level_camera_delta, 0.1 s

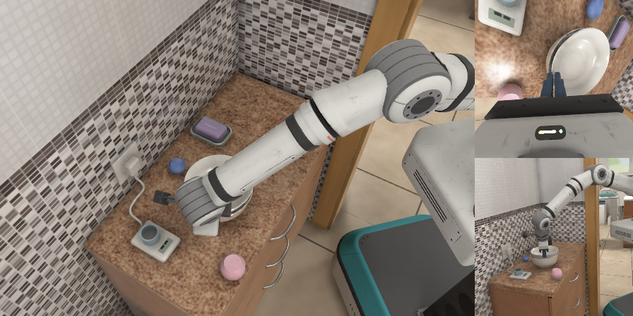R -56 805 452, 4 91 42, 9 -42 90, 4. Camera 902, 0 80 60, 100 0 0

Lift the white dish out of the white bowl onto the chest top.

R500496500501500500497
